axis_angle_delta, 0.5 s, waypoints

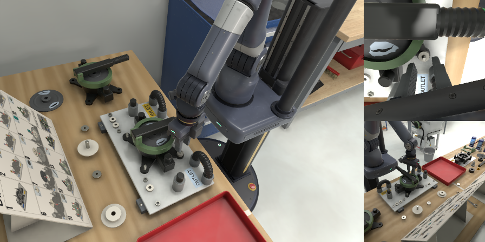R 370 142 62, -1 1 -100, -95 -30 0, 28. Base. Camera 709 546 740, -42 -53 -74, -86 50 13

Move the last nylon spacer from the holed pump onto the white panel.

position: 0.1 0.0 -3.7; rotation: -0.92 -0.37 -0.14 0.2
base: 0.0 0.0 0.0
